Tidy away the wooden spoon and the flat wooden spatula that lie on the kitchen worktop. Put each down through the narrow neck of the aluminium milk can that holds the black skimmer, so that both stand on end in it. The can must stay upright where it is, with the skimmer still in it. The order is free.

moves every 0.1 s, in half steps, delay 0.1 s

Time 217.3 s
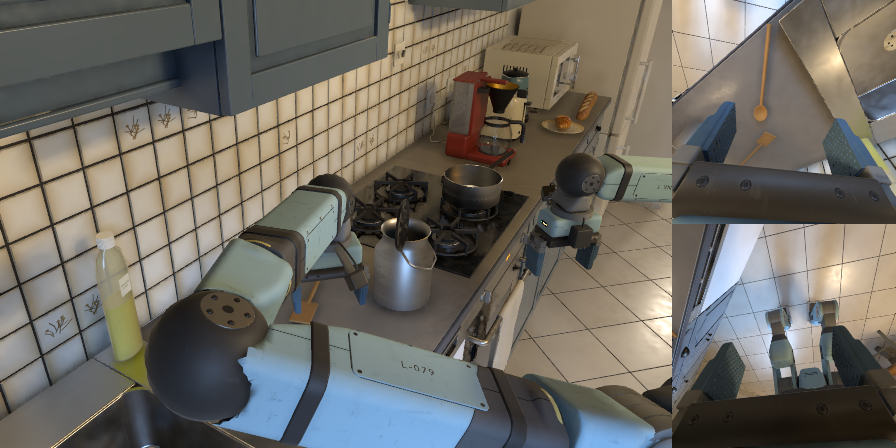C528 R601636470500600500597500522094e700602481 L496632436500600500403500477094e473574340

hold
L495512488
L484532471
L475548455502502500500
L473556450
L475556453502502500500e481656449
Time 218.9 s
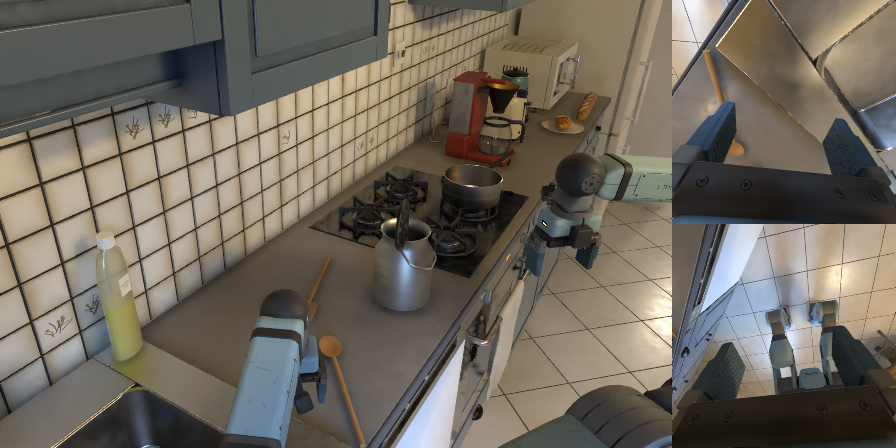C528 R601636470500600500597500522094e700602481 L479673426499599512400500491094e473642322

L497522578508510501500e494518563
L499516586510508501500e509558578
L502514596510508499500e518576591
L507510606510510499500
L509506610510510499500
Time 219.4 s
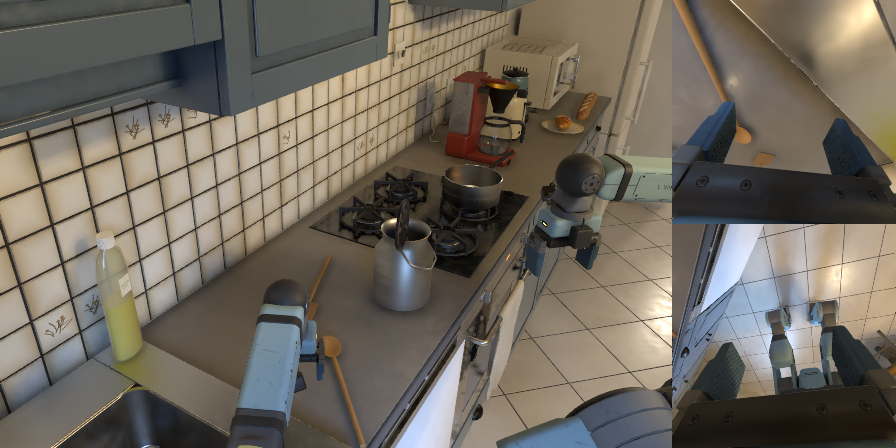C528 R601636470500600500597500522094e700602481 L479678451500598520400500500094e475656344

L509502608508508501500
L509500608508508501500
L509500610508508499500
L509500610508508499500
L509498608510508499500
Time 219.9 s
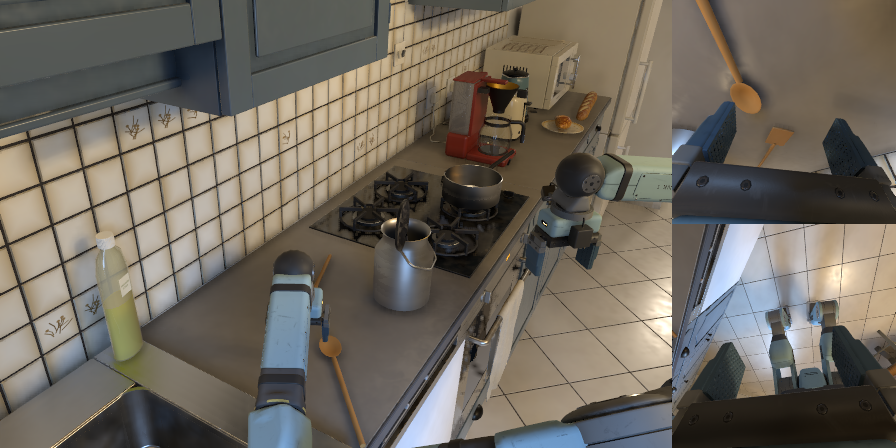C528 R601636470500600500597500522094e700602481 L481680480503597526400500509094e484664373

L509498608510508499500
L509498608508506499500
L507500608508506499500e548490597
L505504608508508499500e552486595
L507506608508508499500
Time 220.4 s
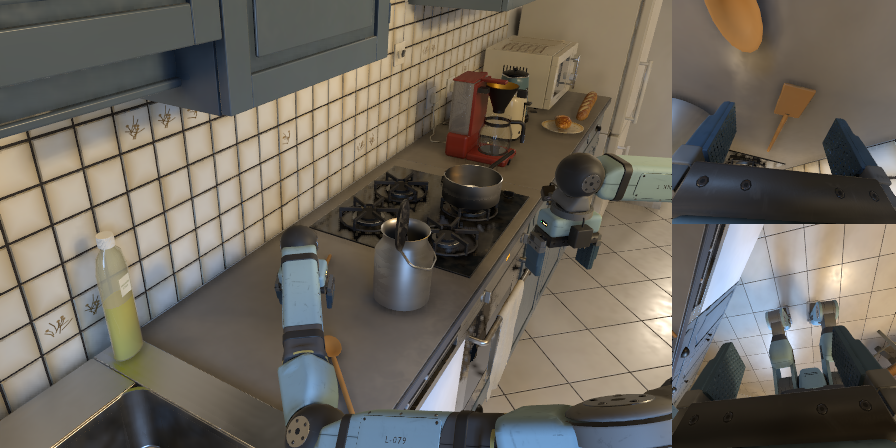C528 R601636470500600500597500522094e700602481 L484681510506595532401501516094e496662399

L504510602508506499500
L500514594508506499500
L499524576508506499500
L498530558506504502500
L496520532504502502500
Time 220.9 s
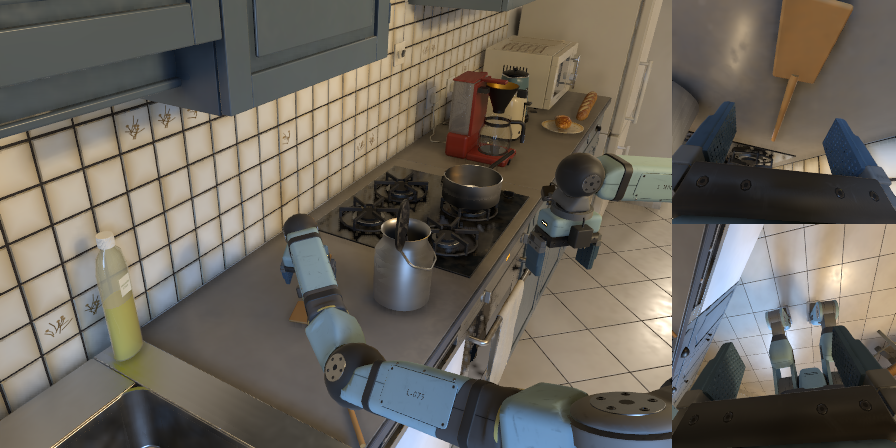C528 R601636470500600500597500522094e700602481 L484687533509593537403501523094e509652420

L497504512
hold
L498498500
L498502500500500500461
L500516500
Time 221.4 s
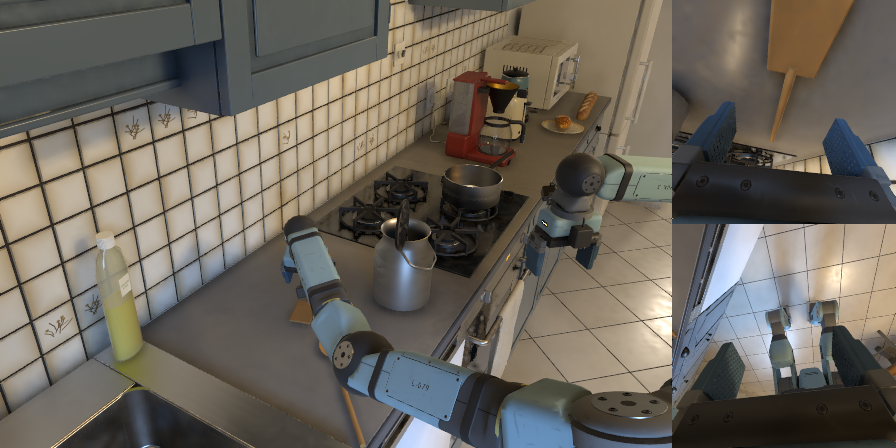C528 R601636470500600500597500522094e700602481 L484688534509592538403500523093e510651422

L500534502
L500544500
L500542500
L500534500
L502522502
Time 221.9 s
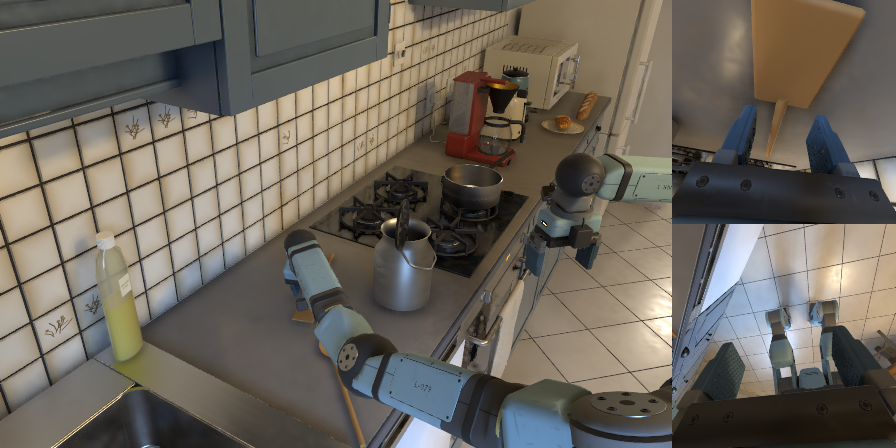C528 R601636470500600500597500522094e700602481 L484697534509592538403500523055e513653422

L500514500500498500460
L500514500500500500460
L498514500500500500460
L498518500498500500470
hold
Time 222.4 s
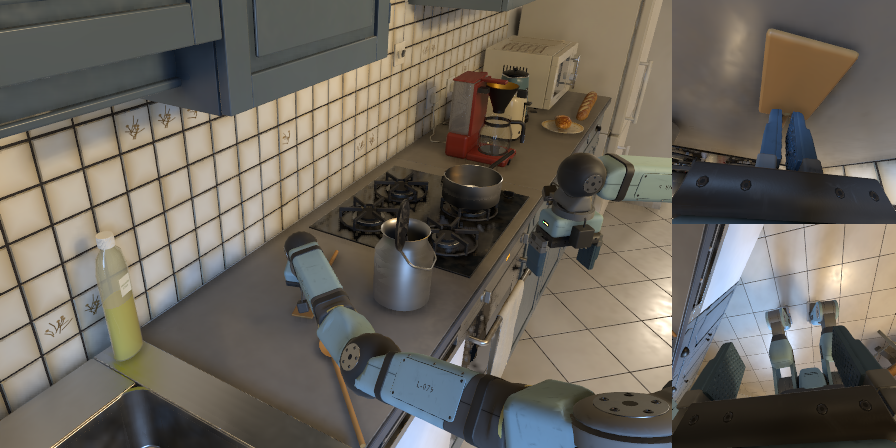C528 R602636469500600500597500522094e700602481 L484697534509592538403500523000e513653423

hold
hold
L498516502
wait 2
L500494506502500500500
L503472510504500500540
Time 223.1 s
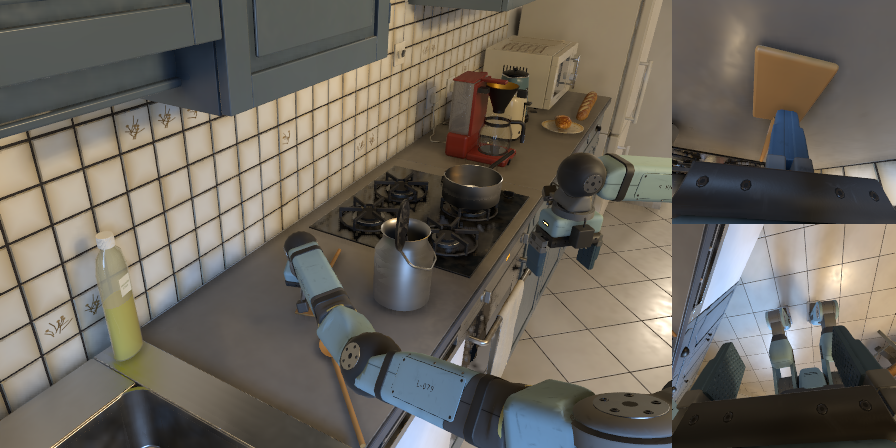C528 R602636469500600500597500522094e700602481 L484697534509592538403500523000e513653423

L509456519506502500540
L516454525508506499540
L518468529508506498540
L514484527506504498526
L509496517504504500500
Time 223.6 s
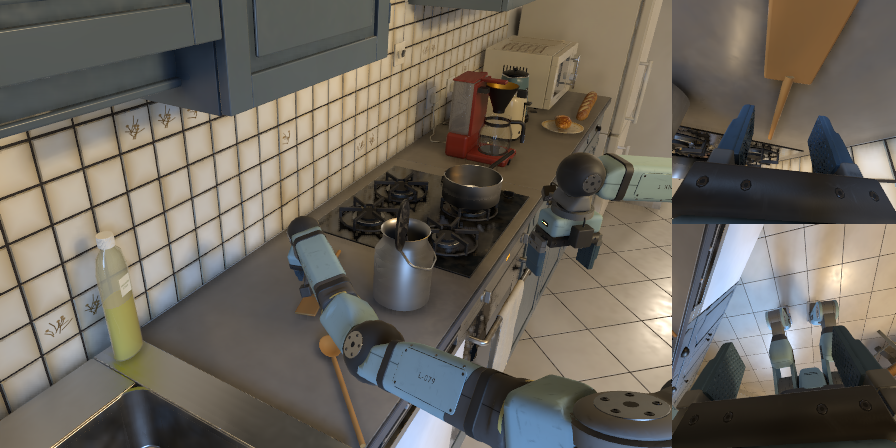C528 R601636470500600500597500522094e700602481 L488688541512590543404500527066e515648427

L502498504502502500500
hold
hold
L500520500500500500489
L500538500
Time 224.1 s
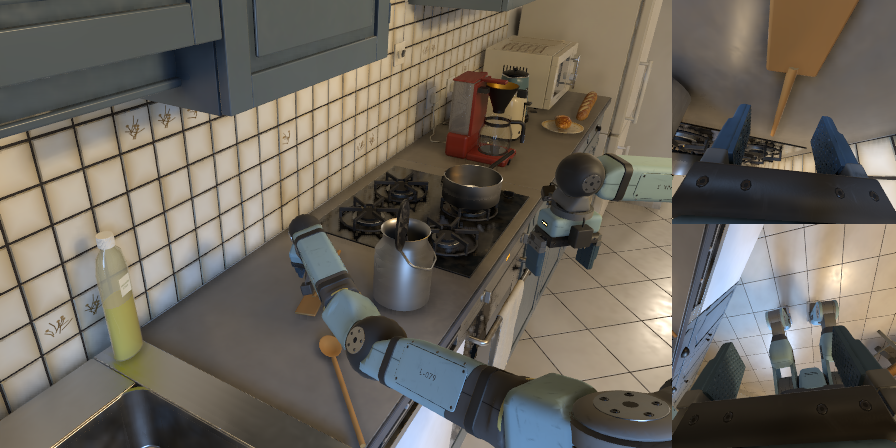C528 R601636470500600500597500522094e700602481 L488689541513589543404500528066e516648427

L500544500
L500538498
L502528498
L502518500
L500510502
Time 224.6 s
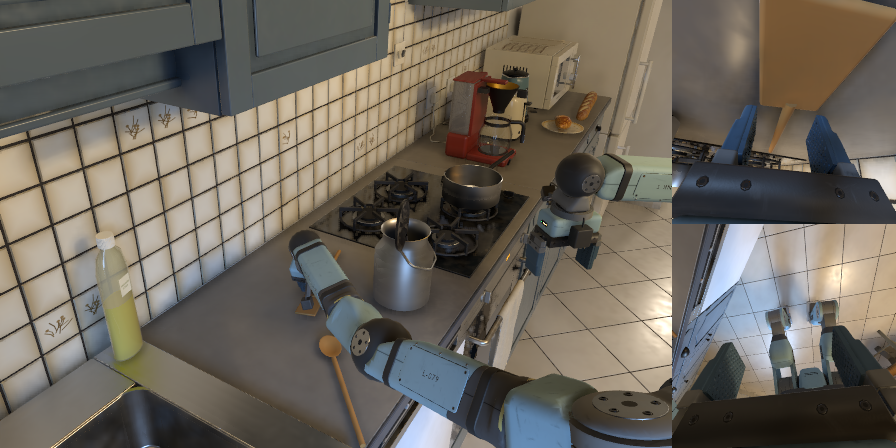C528 R601636470500600500597500522094e700602481 L488698541513589543404500528055e518649428

hold
hold
L500500498500500500460
L500500498500500500460
L500502500500500500460
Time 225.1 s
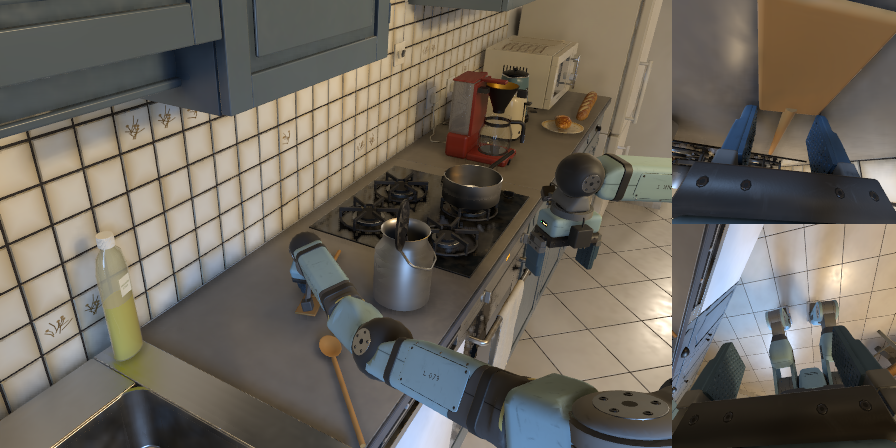C528 R601636470500600500597500522094e700602481 L488699541513589544404500528049e518649428

L500500500500500500460
L500500500500500500473
hold
hold
hold
L500474502498506504500
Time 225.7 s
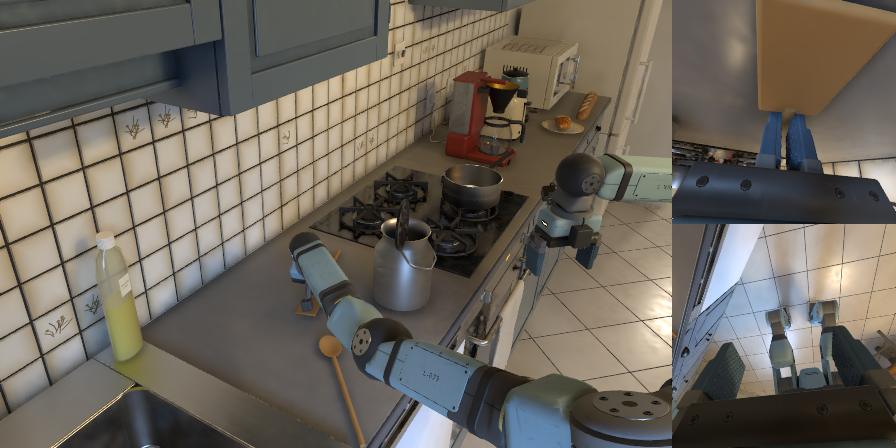C528 R601636470500600500597500522094e700602481 L488699541512589544404500528010e518649428

L500444504497512510500
L500418506495516516500
L503406510493520518500
L507400512489522523500
L511402513488520529500
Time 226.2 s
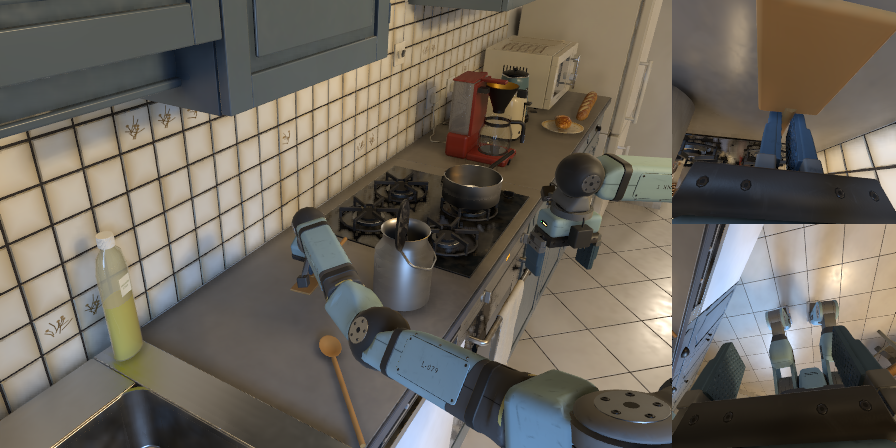C528 R601636470500600500597500522094e700602481 L488680543506592538409489541010e517639431

L513406513490518533500
L515412513490516533500
L517418511492514535500
L523422513494512536500e507466510
L527426510494508536500e506468508
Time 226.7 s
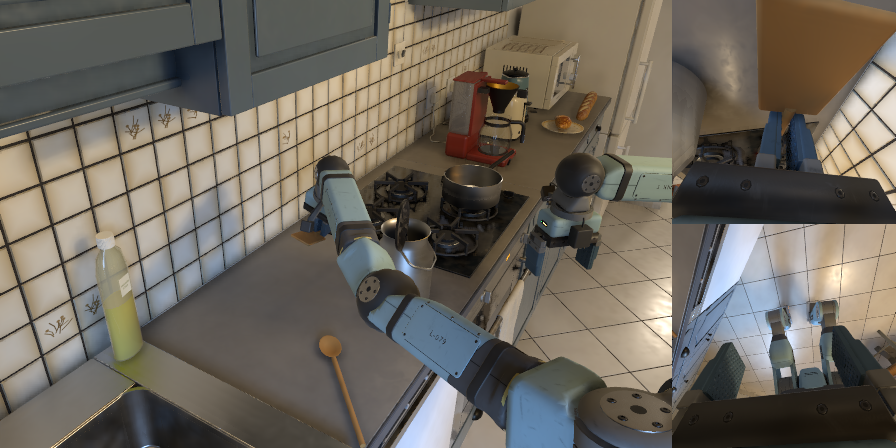C528 R601636470500600500597500522094e700602481 L492655546482594530424467556010e520628436

L529428510496506536500
L535432510498506536500
L539432508498504538500
L542434505498502538500
L551434507498502536500
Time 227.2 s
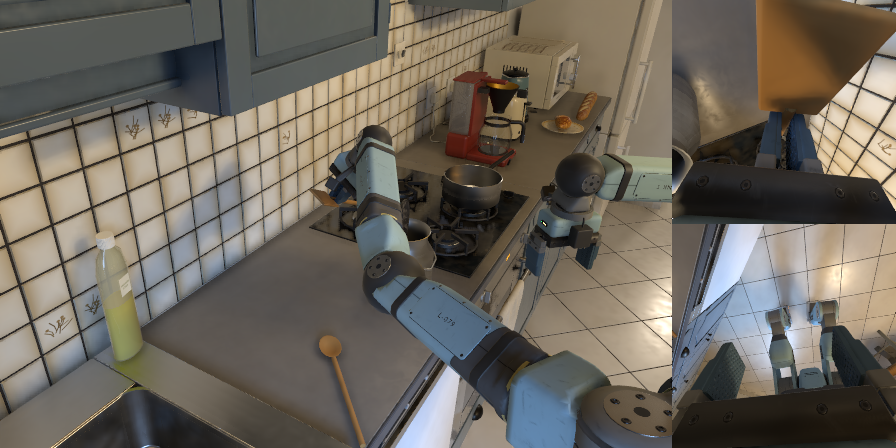C528 R601636470500600500597500522094e700602481 L502636549451582529443445561010e523622438

L560430504498502536500
L566428502494502536500
L572428501486504533500
L572432499480508527500
L562442498473510520500
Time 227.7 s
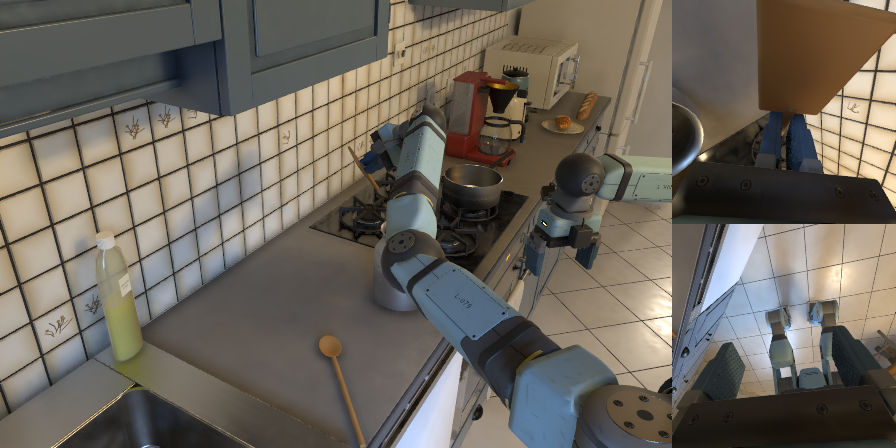C528 R601636470500600500597500522094e700602481 L519617549428564527466434567010e534612443

L548452497469512514500
L536462498467514512500
L526468498467516510500
L520472499466516508500
L516474499468516508500
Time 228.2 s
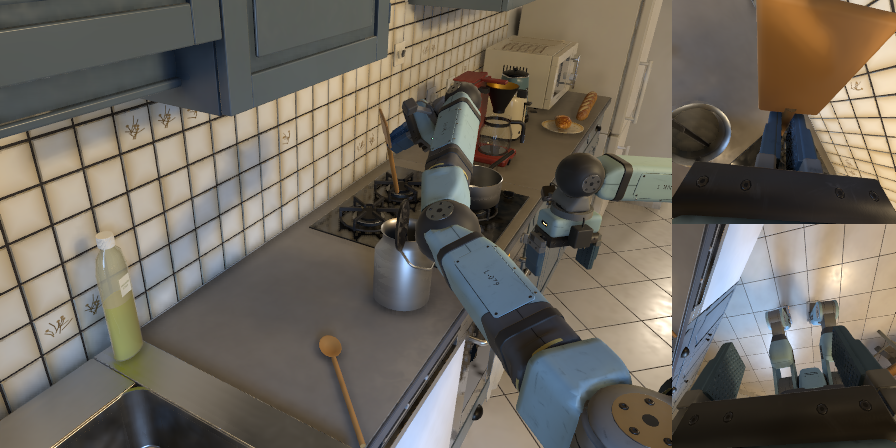C528 R601636470500600500597500522094e700602481 L530605549423561517484455588010e546602447

L514476501468518508500
L510478501468518508500
L508480501469518510500
L504482502469518512500
L502486502473516510500
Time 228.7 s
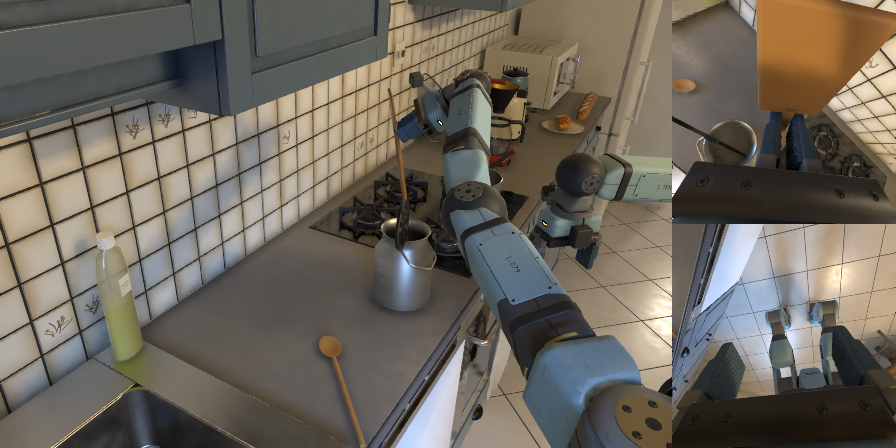C528 R601636470500600500597500522094e700602481 L533599549420559512503484599010e555596448

L500492500477514509500
L498498500481514509500
L498502502487512509500
L498504502492506504500
hold
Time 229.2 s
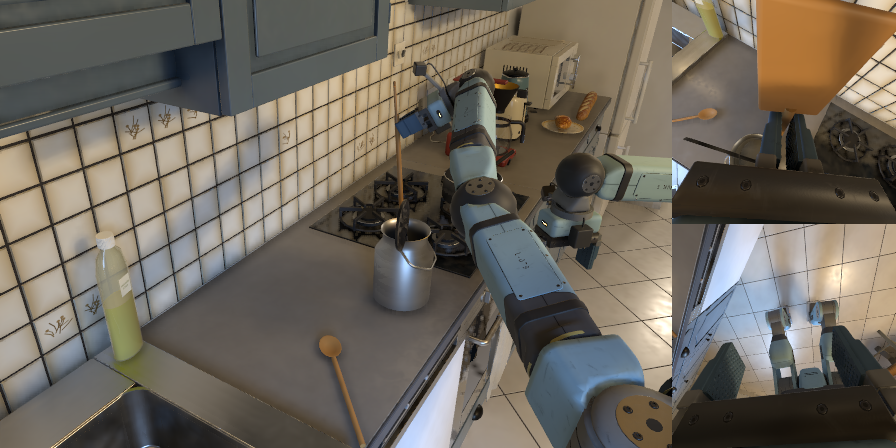C528 R601636470500600500597500522094e700602481 L533598549416554512516503599010e556596448

hold
hold
L500522498
L502546496
L502568496
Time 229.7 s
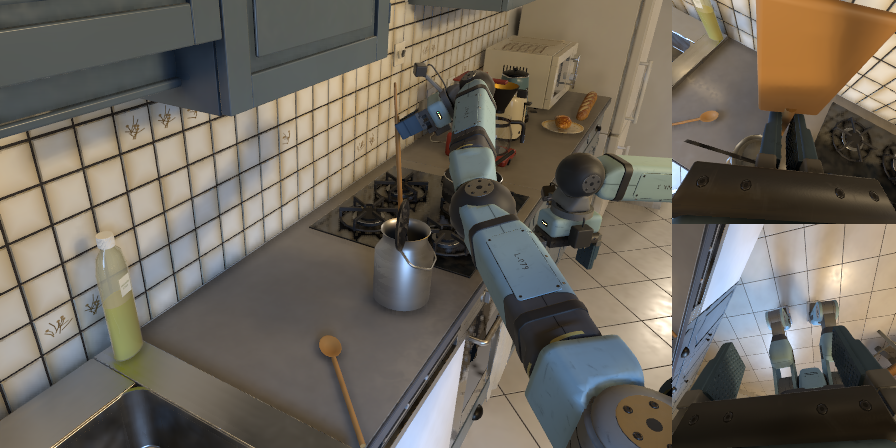C528 R602636469500600500597500522094e700602481 L534601549417554511516503599010e553600448

L504576496e468542500
L506582496500500498500e472542498
L506584496
L508586496
L508586496500500498500
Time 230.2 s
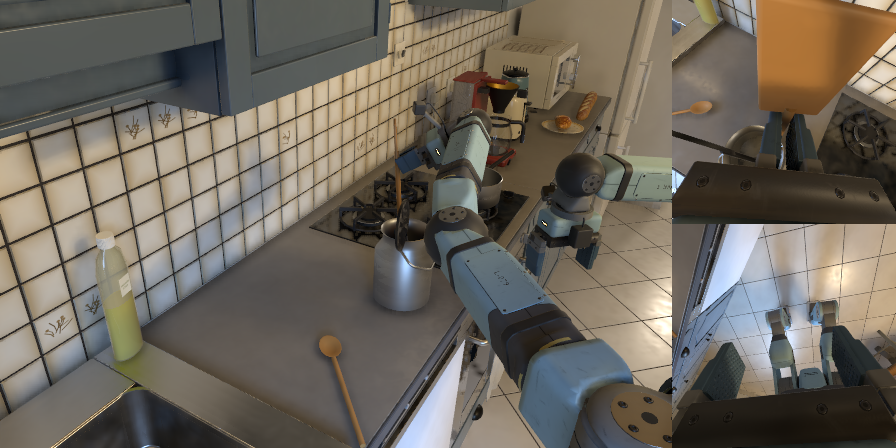C528 R601636470500600500597500522094e700602481 L535623548417554512516503599010e546613447

L508580496
L508572496
L508562498500500498500
L506552498
L504540498
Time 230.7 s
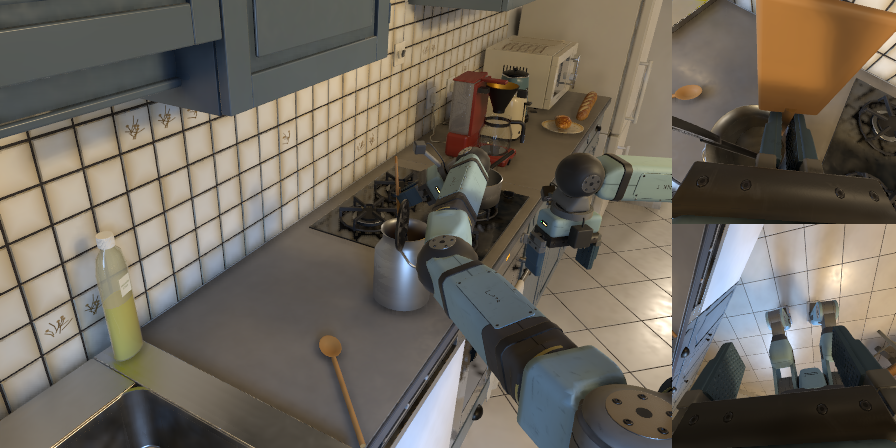C528 R601636470500600500597500522094e700602481 L537643547418556511516503599010e545623446

L502530498500500500540
L502514498498500500540
L502502500498500500540
L500498500500500500540
L500500500500500500525
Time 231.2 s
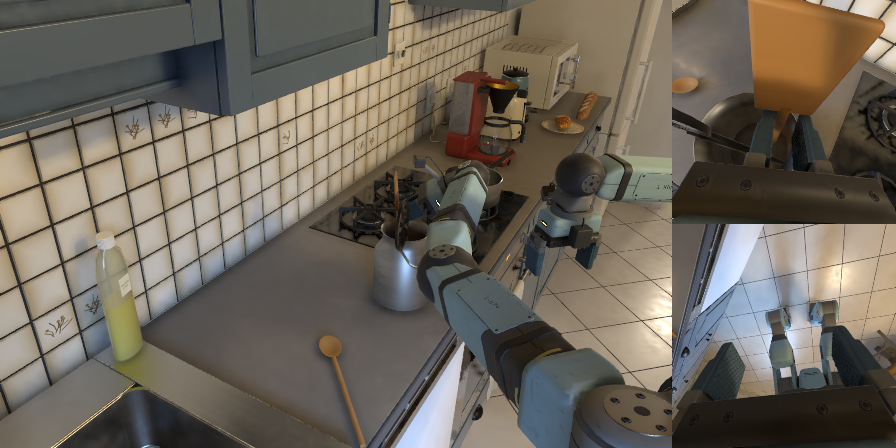C528 R601636470500600500597500522094e700602481 L537648546418556511516504599044e545625446

hold
hold
hold
hold
L516484497
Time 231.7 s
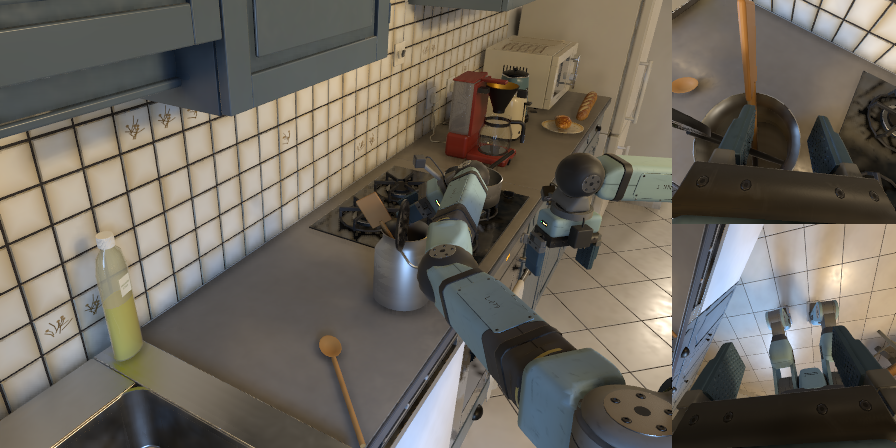C528 R601636470500600500597500522094e700602481 L537648546418556511516504599058e545625446

L534464496
L544444493500508496500
L544432491500516494500
L531428484500524494500
L519426477500530494500e435472482
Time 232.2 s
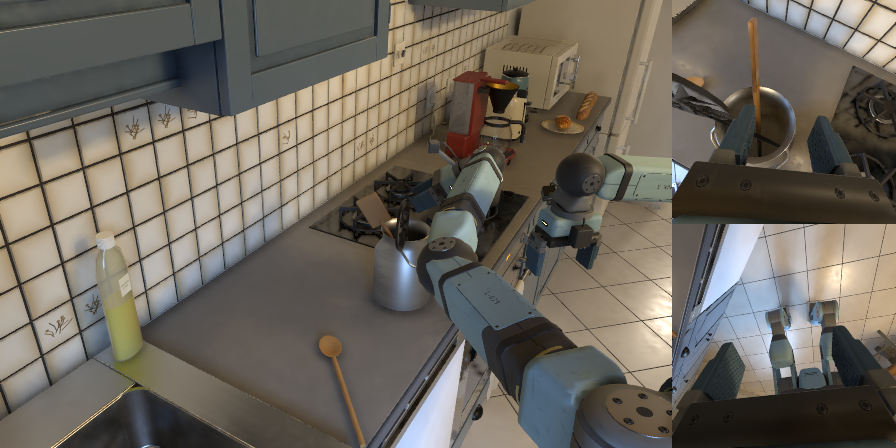C528 R601636470500600500597500522094e700602481 L547635545421558518524504597058e541620445

L508430469500534494500
L504440462498536496500
L501448456498536494500
L497456450496534492500
L490468442496534492500
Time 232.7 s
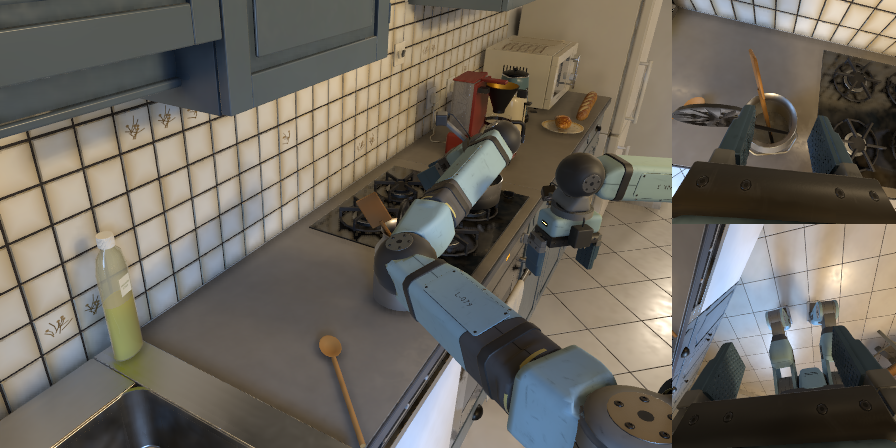C528 R601636470500600500597500522094e700602481 L549618534434562542555503584058e520616437

L486478437493534490500
L482490431491532489500
L477502427487532489500
L473516424485530487500
L467526422483528485504
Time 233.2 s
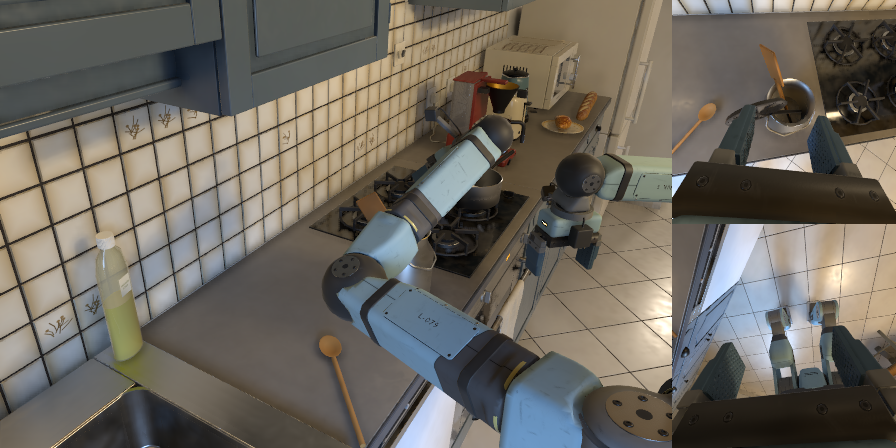C528 R601636470500600500597500522094e700602481 L545614516455571554578502562058e500621422

L463538422479526485500
L459548426475524486506
L458560431473520484500
L456566433471518484500
L452570439469516486500
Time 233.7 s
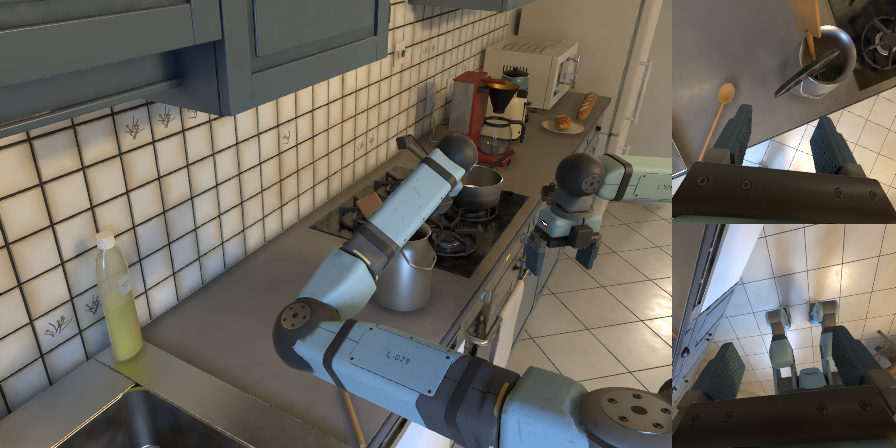C528 R601636470500600500597500522094e700602481 L535627495478587545590501543064e485629403

L450574445467514486500
L451578451467510486500
L451580455467508486503
L451580461467508488500
L452578465465508488500
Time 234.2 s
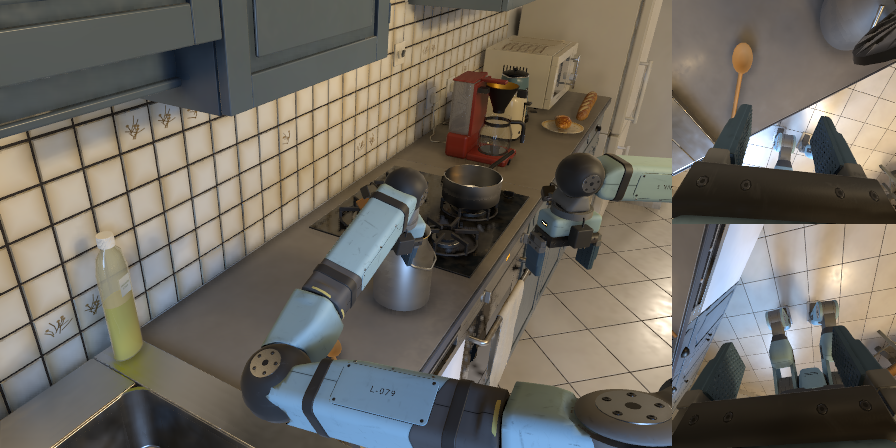C528 R601636470500600500597500522094e700602481 L522647481493598518595500532067e478635389

L452578471465506488500
L452580475465506490500e497510486
L453580481465506490500e496494492
L453578483467504490500e500496504
L457574489469502492500e507506512
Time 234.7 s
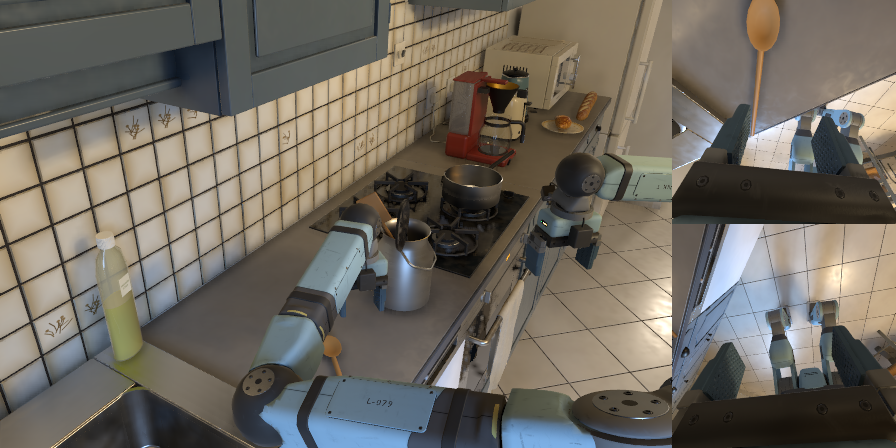C528 R601636470500600500597500522094e700602481 L508670474504599485597500526067e477637386

L463570492470502494500e509498521
L470562496474504494500e510492525
L478550499482504495500e510492525
L488528501490502499500e505490514
L496508500
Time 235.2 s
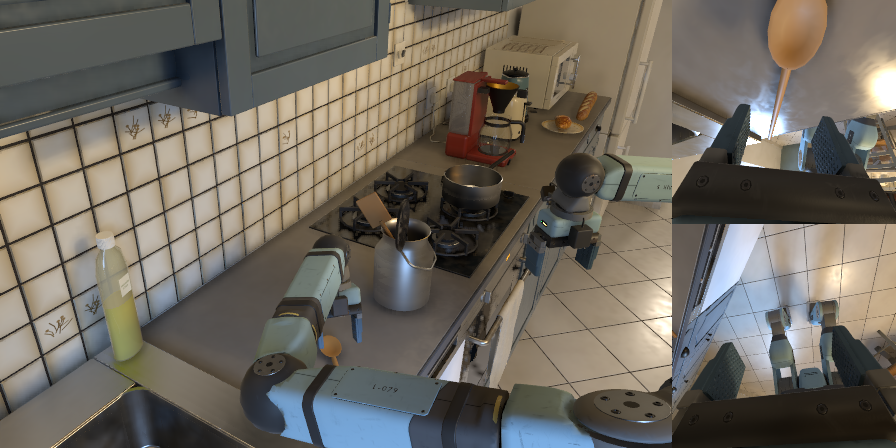C528 R601636470500600500597500522094e700602481 L500686473509592462597500523067e480635392

L500500500500500500500
hold
L500504500500500500488
L500522500
L500540498
